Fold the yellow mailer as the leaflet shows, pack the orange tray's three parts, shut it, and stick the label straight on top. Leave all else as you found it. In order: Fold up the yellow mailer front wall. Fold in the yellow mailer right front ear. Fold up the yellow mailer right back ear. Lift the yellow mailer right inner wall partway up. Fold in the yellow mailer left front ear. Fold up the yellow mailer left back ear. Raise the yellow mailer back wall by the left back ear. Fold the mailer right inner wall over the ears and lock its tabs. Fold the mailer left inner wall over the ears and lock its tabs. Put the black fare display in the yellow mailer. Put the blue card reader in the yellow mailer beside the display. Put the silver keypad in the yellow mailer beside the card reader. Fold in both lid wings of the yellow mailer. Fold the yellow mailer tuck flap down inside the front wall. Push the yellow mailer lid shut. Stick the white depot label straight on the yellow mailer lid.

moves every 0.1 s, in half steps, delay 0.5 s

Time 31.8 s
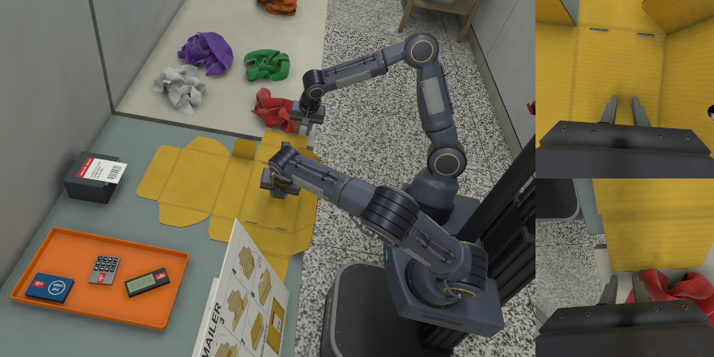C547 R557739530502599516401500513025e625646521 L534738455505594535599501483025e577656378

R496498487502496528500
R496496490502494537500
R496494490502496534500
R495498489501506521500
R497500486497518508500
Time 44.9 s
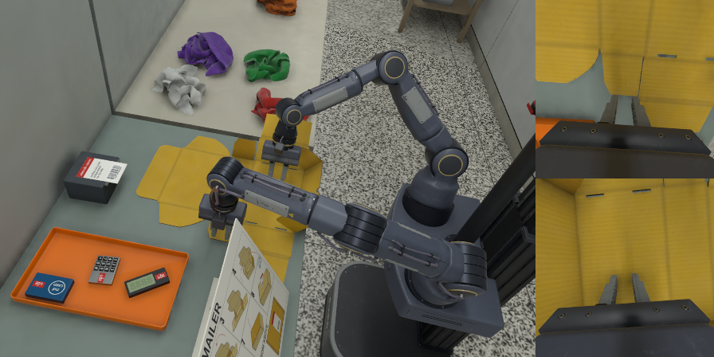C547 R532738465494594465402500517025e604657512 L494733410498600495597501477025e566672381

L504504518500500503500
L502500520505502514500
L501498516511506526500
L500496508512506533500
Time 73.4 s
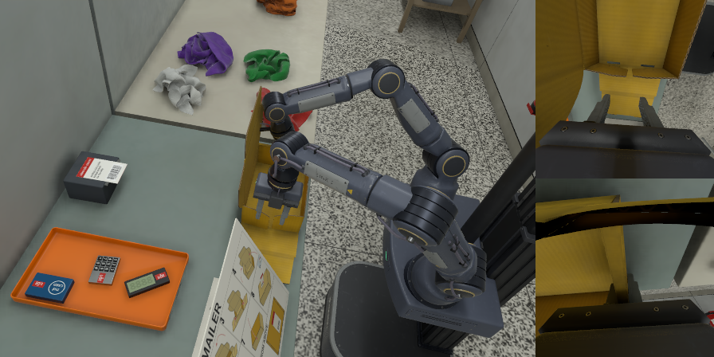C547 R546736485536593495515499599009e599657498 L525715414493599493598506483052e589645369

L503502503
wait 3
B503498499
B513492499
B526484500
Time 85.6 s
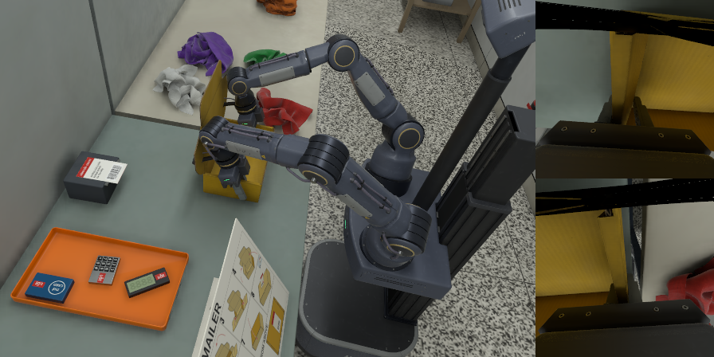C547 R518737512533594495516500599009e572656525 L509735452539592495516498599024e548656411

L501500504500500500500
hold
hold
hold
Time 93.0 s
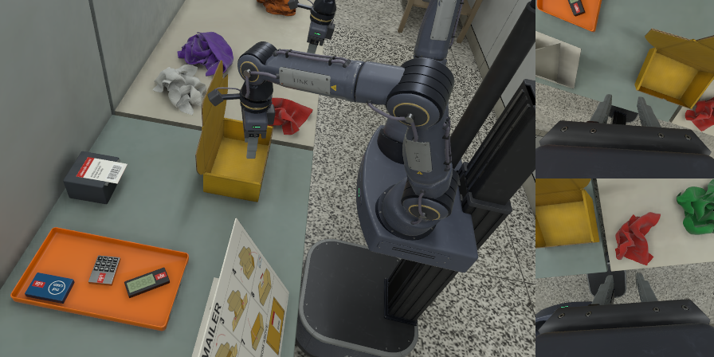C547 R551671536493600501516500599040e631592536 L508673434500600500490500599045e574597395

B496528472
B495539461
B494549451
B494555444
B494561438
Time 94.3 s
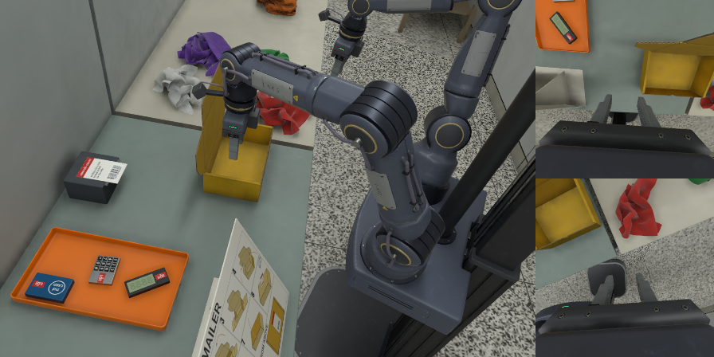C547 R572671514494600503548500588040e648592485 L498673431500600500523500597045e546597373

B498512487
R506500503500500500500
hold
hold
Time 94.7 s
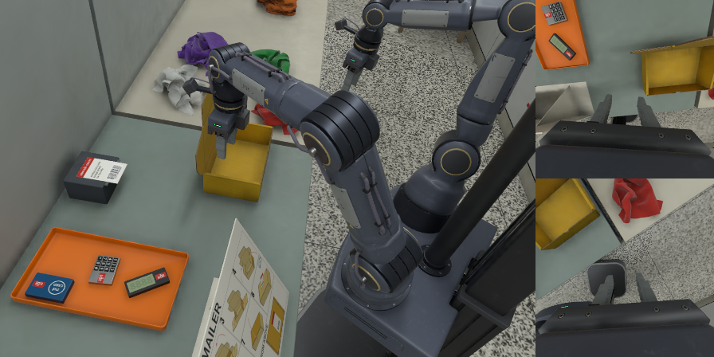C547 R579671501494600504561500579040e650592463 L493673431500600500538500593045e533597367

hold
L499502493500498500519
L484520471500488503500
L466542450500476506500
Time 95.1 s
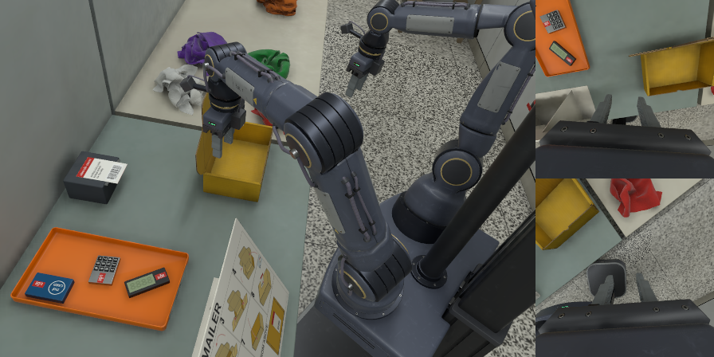C547 R581671499494600504563500577040e650592459 L492673432500600500541500591045e531597366

L455556433500468508500
L449564424501464510500
L449564421501462510500
L448564423500462508500
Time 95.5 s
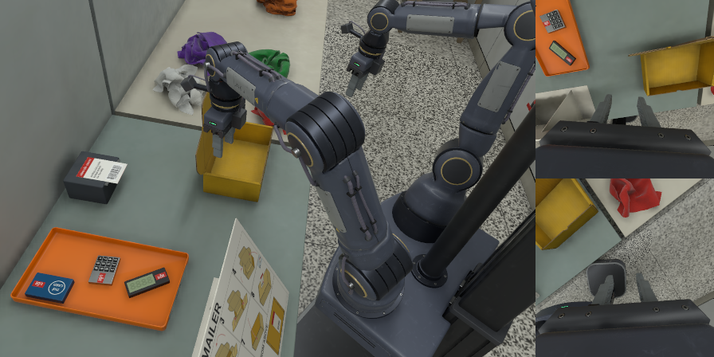C547 R581671499495600504563500577040e650592459 L492673431500600500539500592045e531597365

L448564423498462510500
L449566421498464510500
L449564421500464511500
L448564423501464510500
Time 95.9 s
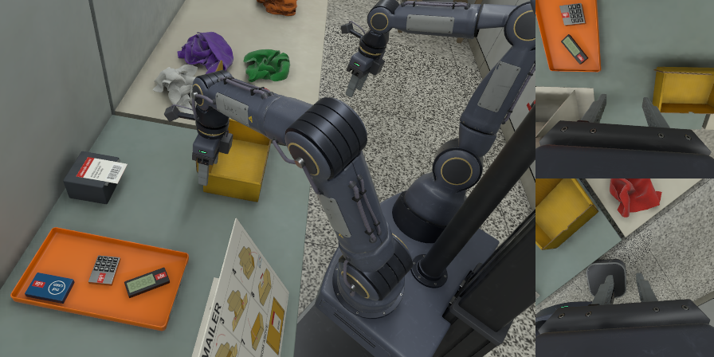C547 R581671499495600504563500577040e650592459 L480688415493600499512502599064e530597360

L448564423500462508500
L451562425500464508500
L459552437500470508500
L468538450500476508500
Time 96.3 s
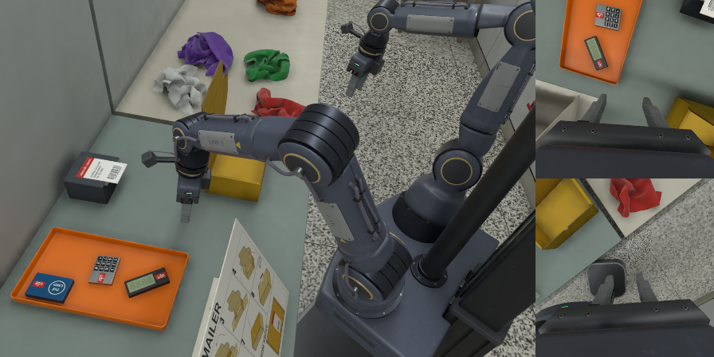C547 R581671499495600504563500577040e650592459 L469702398487599496484502599064e526599360

L484520471
hold
L503498500500500500500
hold
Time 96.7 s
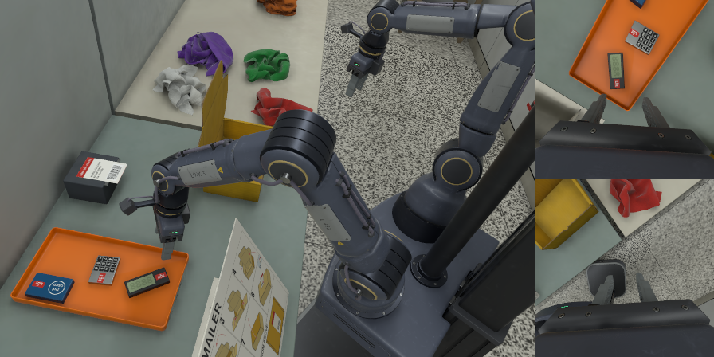C547 R581671499495600504563500577040e650592459 L459715384483598492461501592064e519604362

L500502500
L494524497
L492550494
L490564493
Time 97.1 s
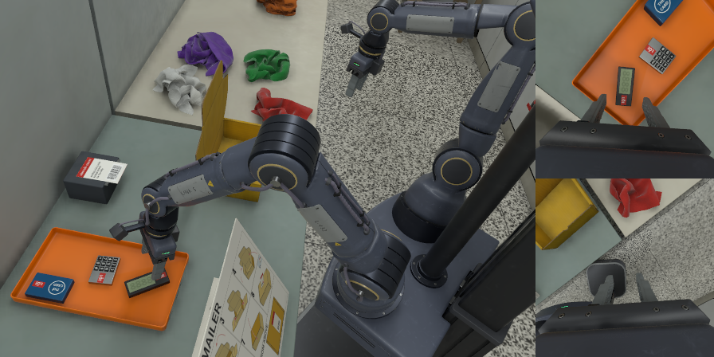C547 R581671499495600504563500577040e650592459 L456719379482598491454500589064e518606362

L489566491
L490558493
L493546496
L497526497
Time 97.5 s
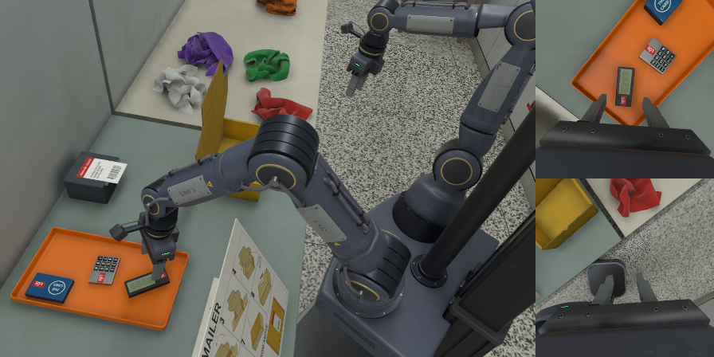C547 R581671499495600504563500577040e650592459 L455722379482598491454500589064e514609364

hold
hold
hold
hold
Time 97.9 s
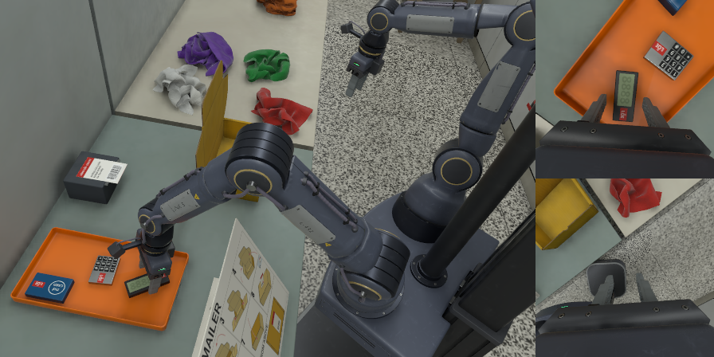C547 R580671499495600504563500577040e650592459 L452736377482598491454500589064e507617367

L501496501
hold
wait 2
L501498499500500500460
L501498499500500500460
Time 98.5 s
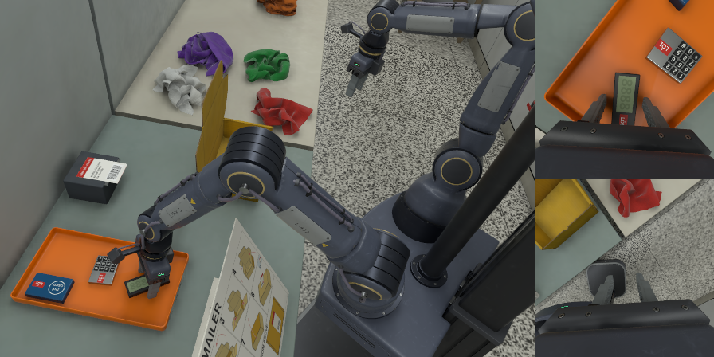C547 R581671499495600504563500577040e650592459 L452738377482598491454500589064e507617367

L503498500500500500460
hold
L501498499500500500472
hold
L500480500
L501444501
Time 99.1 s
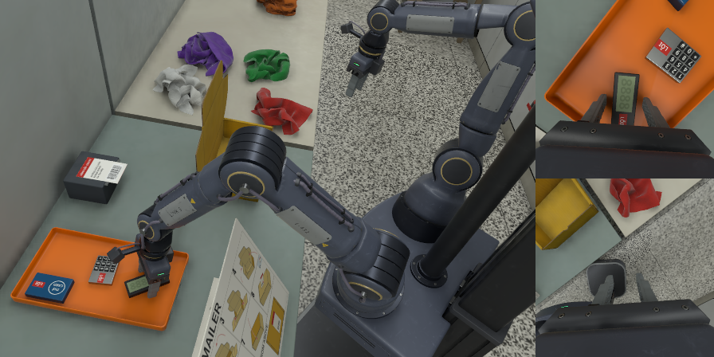C547 R581671499495600504563500577040e650592459 L452738377482598491454500589050e507617367

L514422512501502501500e540456478
L536426532500508500500e546454487
L556444552500516500500e545458501
L568464565500520500500e541466511
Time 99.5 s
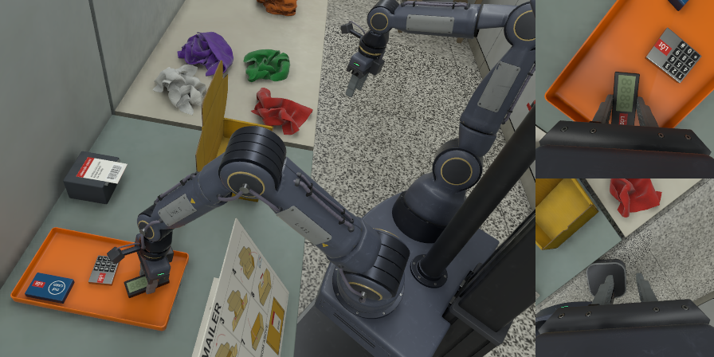C547 R580671499495600504563500577040e650592459 L452737377482598490454500589041e507617367

L575476572500520500500e538472516
L576480574500520500500e534478518
L578478575500522500500
L576478574500522500500
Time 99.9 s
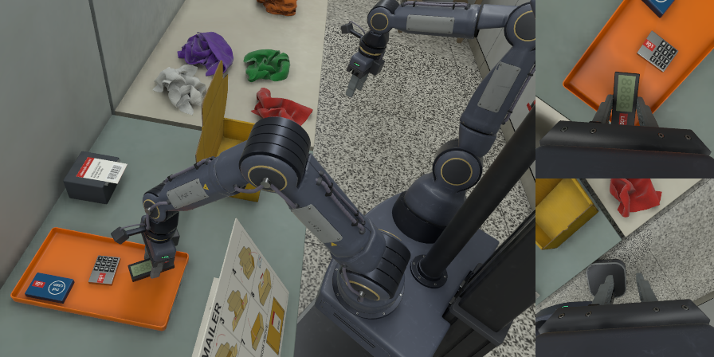C547 R581671499495600504563500577040e650592459 L458722384481598492460500592041e517607364

L576478576500522500500
L571482579500520500500
L562484585500518500500
L553486590499516499500
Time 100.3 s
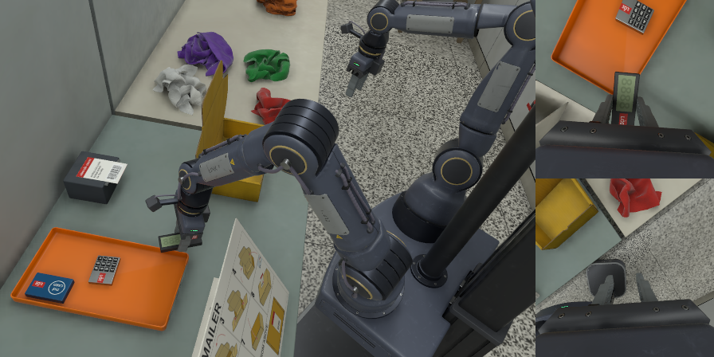C547 R581671499495600504563500577040e650592459 L474717400479598495475500597041e525601368

L545490596501514499500
L535494603501512499500
L526496605500512500500
L516498604500510500500
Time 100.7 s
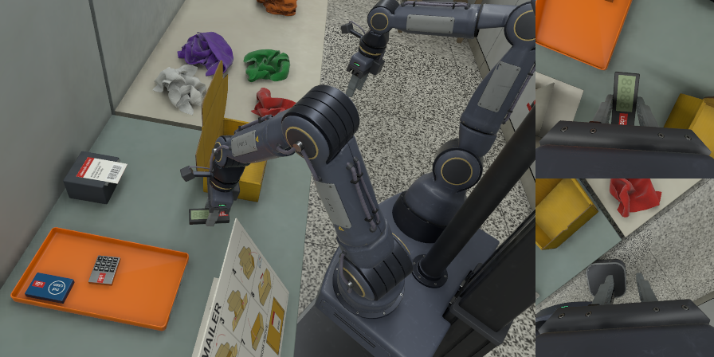C547 R581671499495600504563500577040e650592459 L489713417479598498490500599041e531598374

L514500606503508500500
L512500605503508500500
L514500606501508501500e496544565
L514500604501508501500
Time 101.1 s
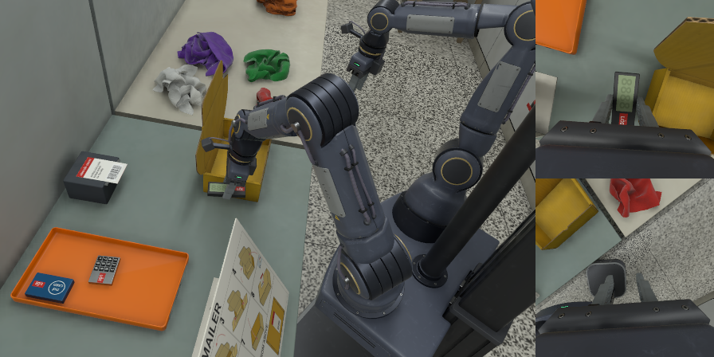C547 R581671499495600504563500577040e650592459 L497712439479598499499501600041e532602386

L512500605500508500500
L511500606500508500500
L512500608501508501500
L512500605503508500500
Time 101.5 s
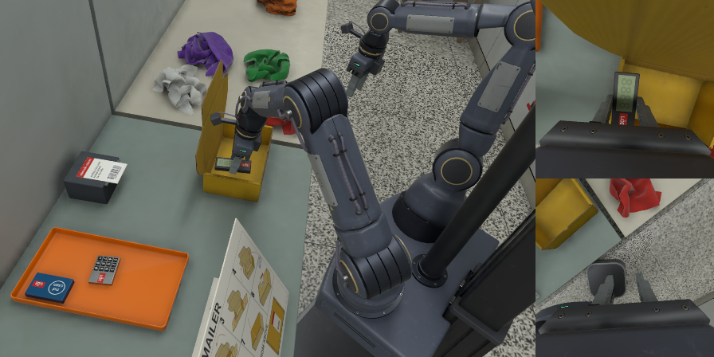C547 R581671499495600504563500577040e650592459 L500712462479598501505500600041e531610400

L512498594503508500500
L508498575501506501500
L505498548
L501498521
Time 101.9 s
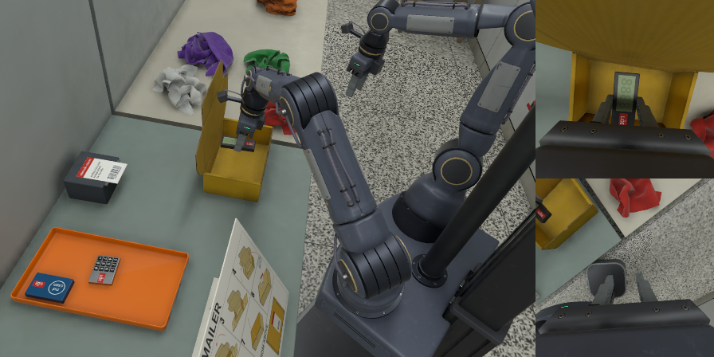C547 R581671499494600504563500577040e650592459 L502713486479598501511501599041e533623416

L500496503
hold
hold
hold
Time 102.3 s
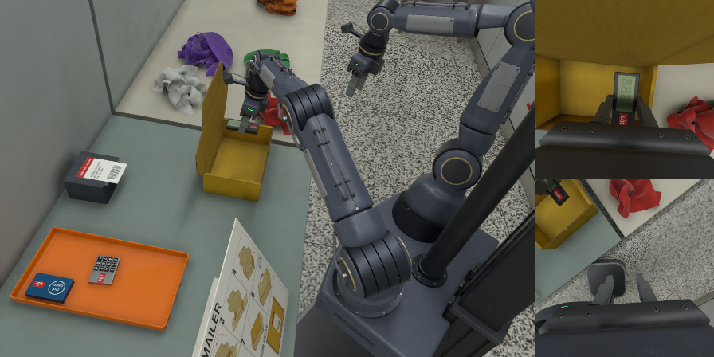C547 R581671499494600504563500577040e650592459 L504713502479598502515501599041e536637427

hold
L499498496
hold
L499498496
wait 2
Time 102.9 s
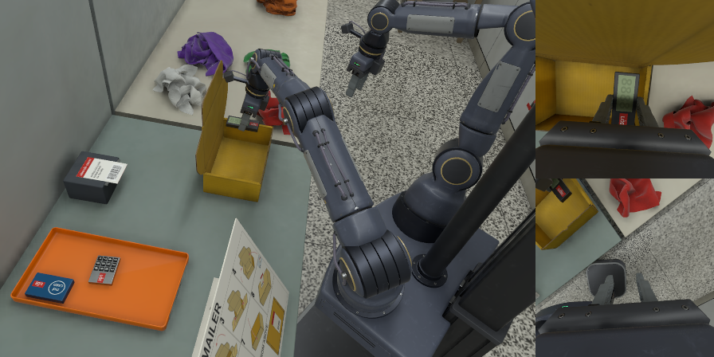C547 R581671499494600504563500577040e650592459 L504713503479598503515500599041e537637427

L500536497
L500572497
L499592496
L499588496
L501570496
L503552497
L501526499
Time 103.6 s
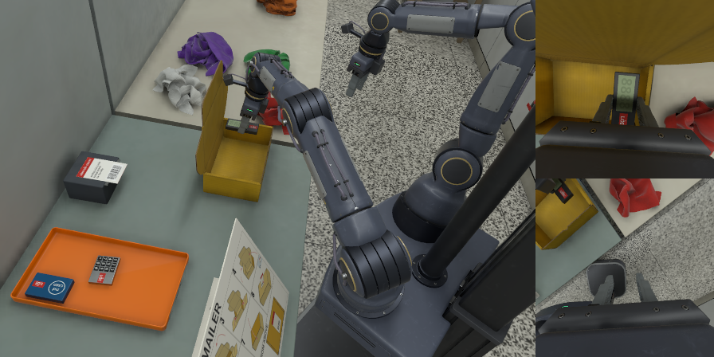C547 R581671499494600504563500577040e650592459 L504721503479598503515501599041e536640428

hold
hold
hold
L500498497500502500510
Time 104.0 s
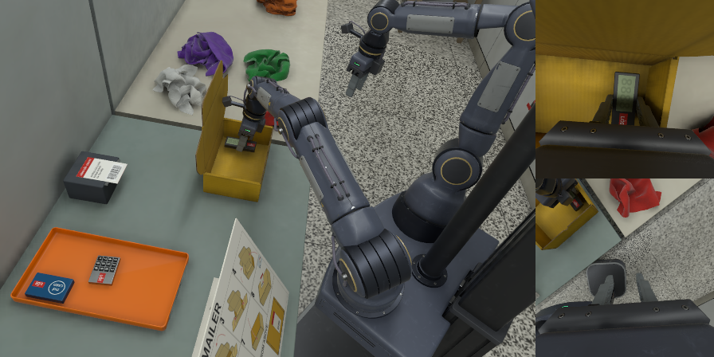C547 R581671499494600504563500577040e650592459 L504737503479598503515500599041e535648431

L500498497500502500508
hold
hold
L500492497
L500462497
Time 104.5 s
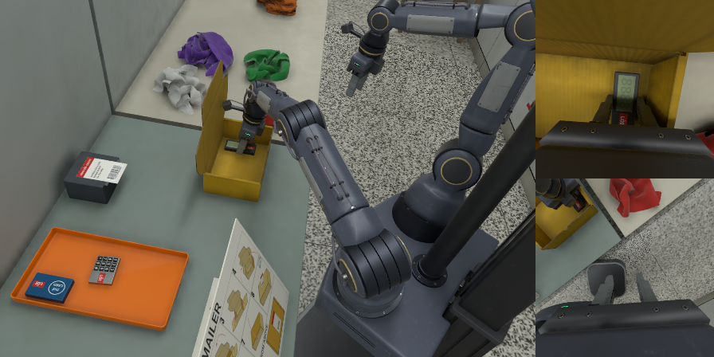C547 R581671499494600504563500577040e650592459 L504738503479598503516500599041e535649431

L500426497
L501402496
L499396487
L492424452501500501500
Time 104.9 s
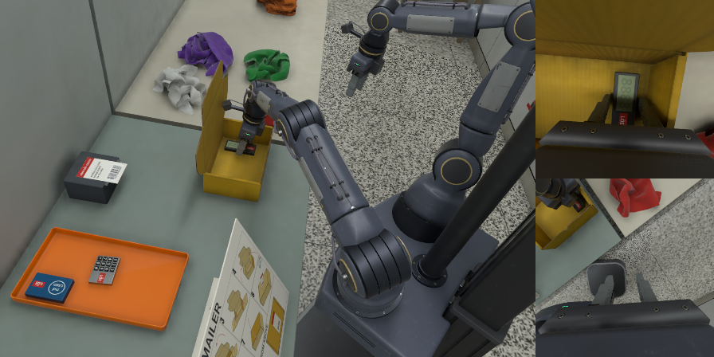C547 R581671499494600504563500577040e650592459 L504737503479598503516500599049e535649431

L486456416501502504500e479408435
L482478395501504504500
L482492389501504504500
L482498387500504506500
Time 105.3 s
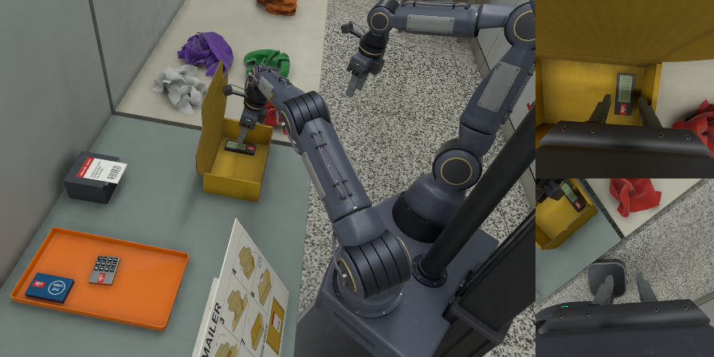C547 R581671499494600504563500577040e650592459 L504719502479598503516500599049e536638427

L482498389500504506500
L481498388500504506500
L482498389500504506500
L484498391500504506500
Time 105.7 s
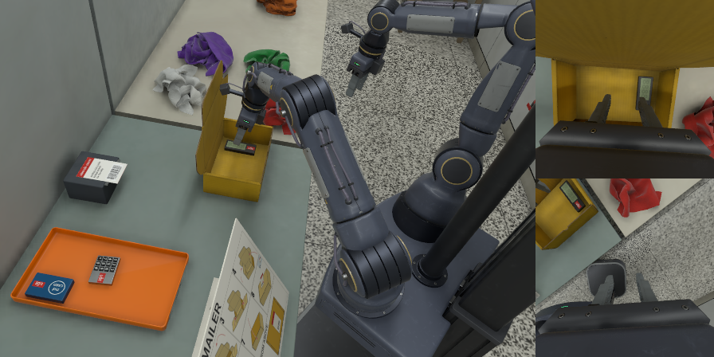C547 R581671499495600504563500577040e650592459 L500713479475597506519499598049e532619412

L482498392500504506500
L474498392
L467500393501502504500
L455502399500502506500
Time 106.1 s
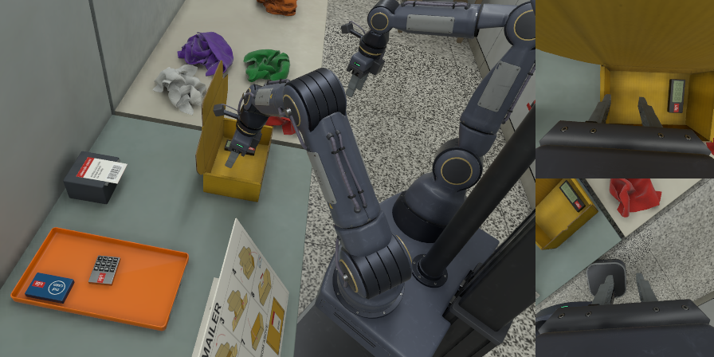C547 R581671499495600504563500577040e650592459 L496713458472596507522499598049e532607396

L447502404500500506500
L435502412501500507500
L425504417501498507500
L418508423500496506500
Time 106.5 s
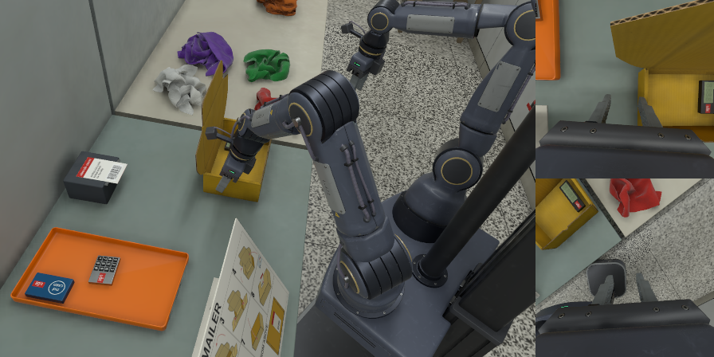C547 R581671499495600504563500577040e650592459 L491713435468594508524499597049e533600382

L412508432500496506500
L409506435501496507500e460522467
L412506435501496507500
L411506433501496507500
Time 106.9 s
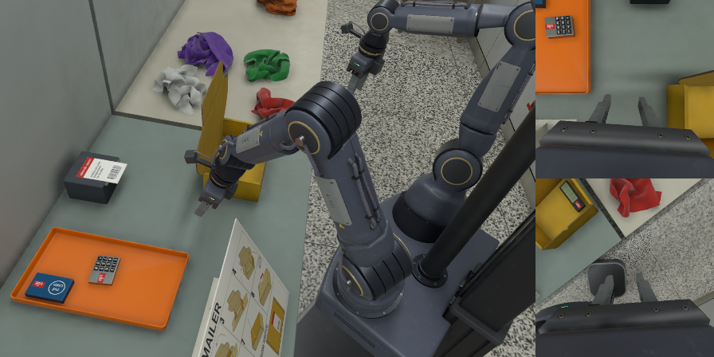C547 R581671499494600504563500577040e650592459 L477714416464593509524500597049e530599372

L412506435
L414506436500496506500
L412506435501496507500
L409506435501496507500
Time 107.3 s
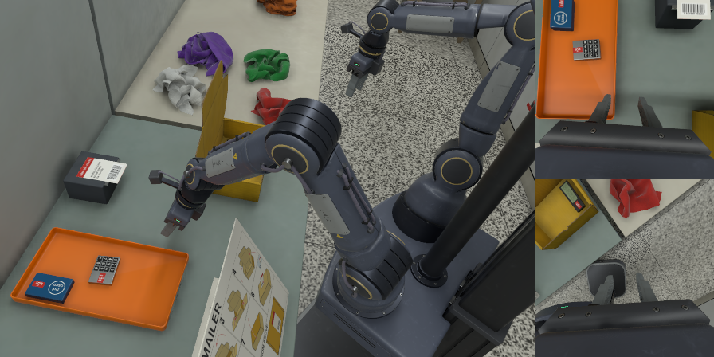C547 R581671499494600504563500577040e650592459 L457715402460591509521500598049e522603365

L412508435501496507500
L412508435501496507500
L414506436503496506500
L429504446501498504500
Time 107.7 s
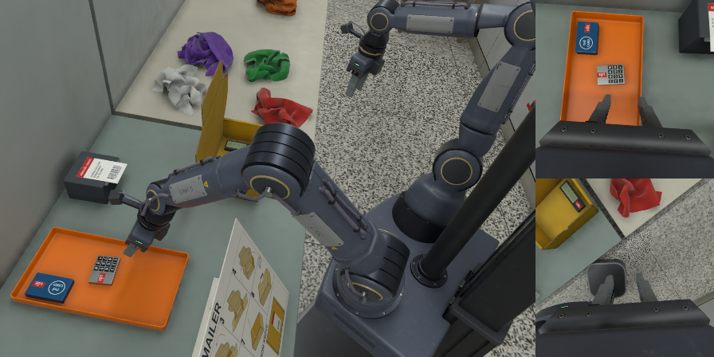C547 R581671499494600504563500577040e650592459 L438717388456589508519500598049e513610357

L446502458501498504500
L474498478
L493498493
hold
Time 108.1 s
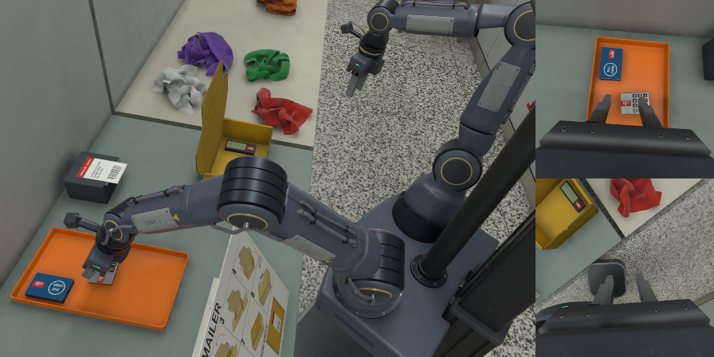C547 R580671499495600504563500577040e650592459 L418719374452588508516500599049e505619349

hold
hold
hold
L504496501
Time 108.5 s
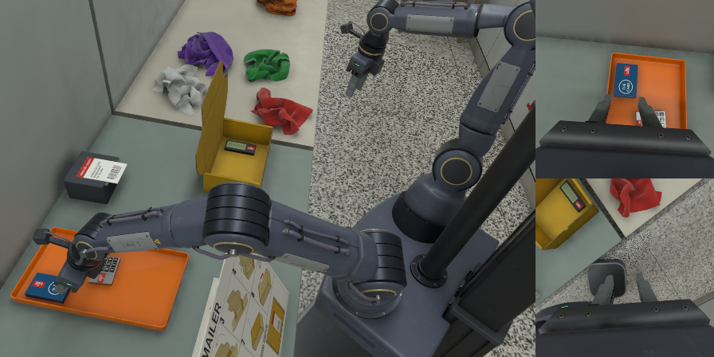C547 R580671499495600504563500577040e650592459 L411720368451587508515499599049e502624345

L504496504
hold
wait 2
L496508501499500501517
L490520504
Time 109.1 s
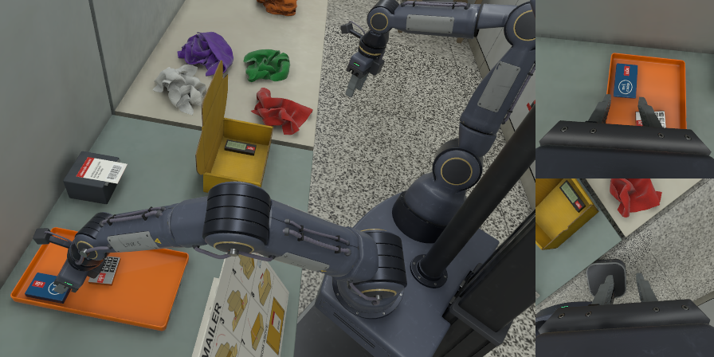C547 R580671499495600504563500577040e650592459 L411720368451587508515500599049e502624345

L487526507
L486526505
L486528505
L483530505
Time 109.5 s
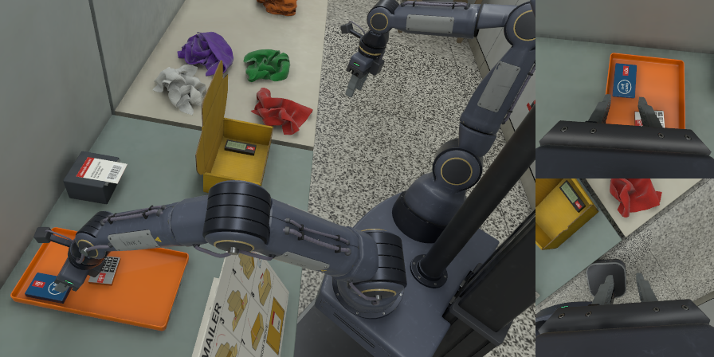C547 R580671499495600504563500577040e650592459 L411720369451587508515500599049e501625346

L484530504
L486526503
L487524501
L490520501
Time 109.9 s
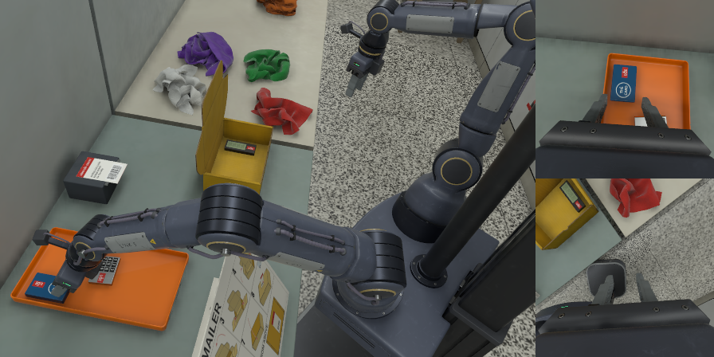C547 R580671499495600504563500577040e650592459 L407726370450587507515500599066e498630348

L490520501
L491522503
L497524503
hold
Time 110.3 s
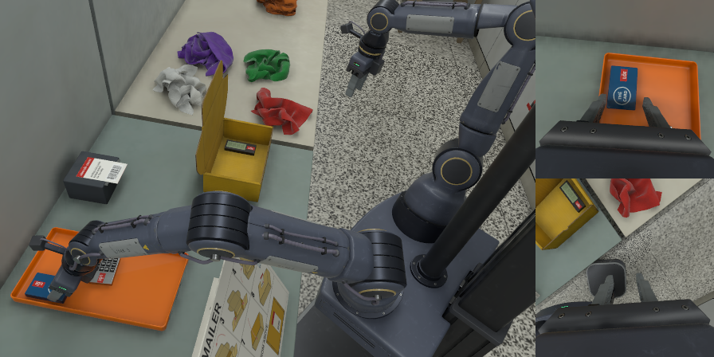C547 R580671499495600504563500577040e650592459 L403733371450587507515500599066e494637349

hold
L504506501
L503492500
L497490500
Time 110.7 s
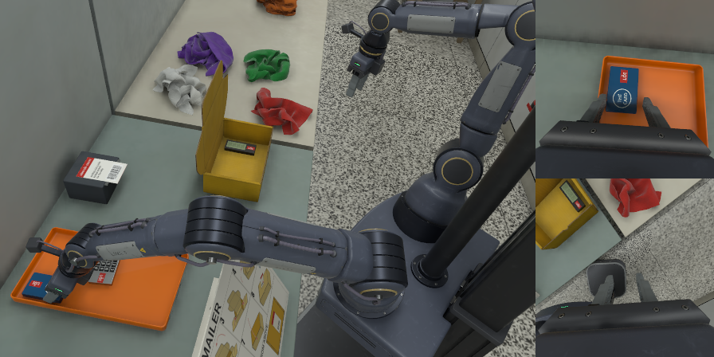C547 R581671499494600504563500577040e650592459 L401734371449586506515502599066e493640351

L490490498
L493502498
L497512500
L500518500
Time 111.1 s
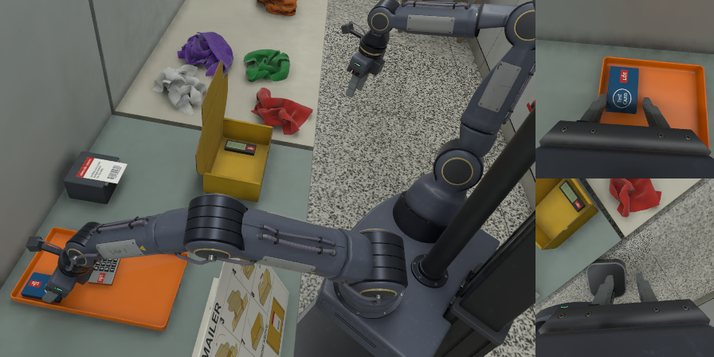C547 R581671499495600504563500577040e650592459 L401734371450586506515502599066e493639351

L503516500
L503508500
hold
L503498500
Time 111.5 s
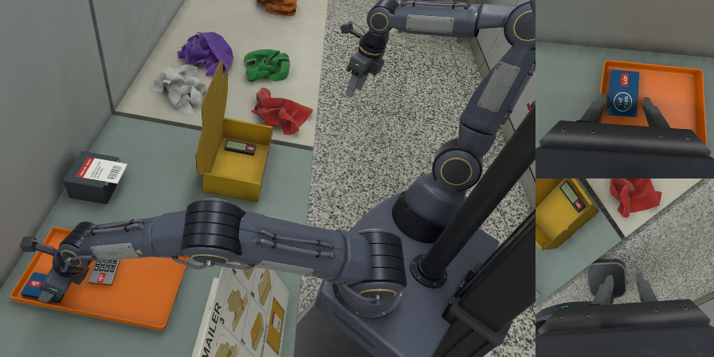C547 R580671499495600504563500577040e650592459 L399734371450587507515500599066e492642350

hold
L503498500500500500472
hold
hold
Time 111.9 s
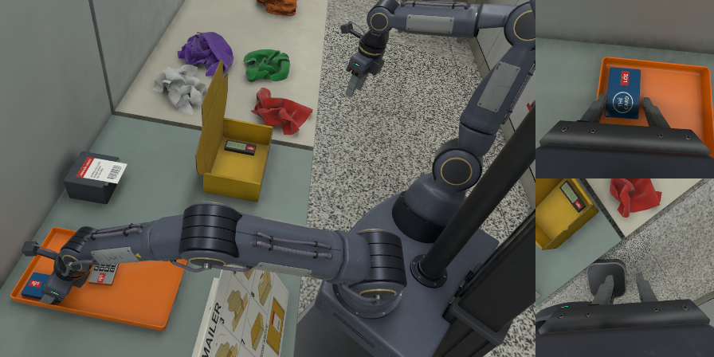C547 R580671499495600504563500577040e650592459 L399737371450586507515500599066e492643350

hold
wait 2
L503492500
L503460500
L506428503e517460489
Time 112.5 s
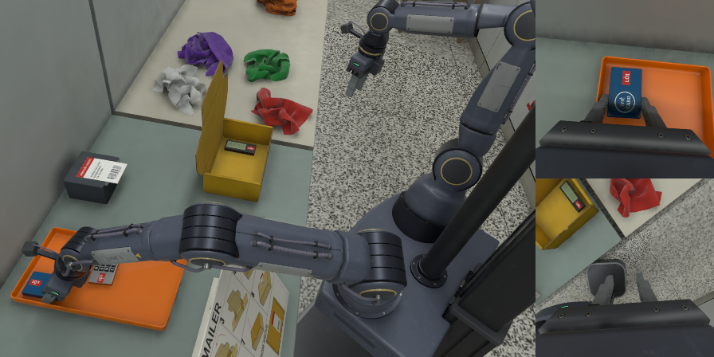C547 R580671499495600504563500577040e650592459 L399737371450587507515500599057e492643350

L531424518
L560438534500502500500
L581460550500504500500
L590480553500506500500
L595490556
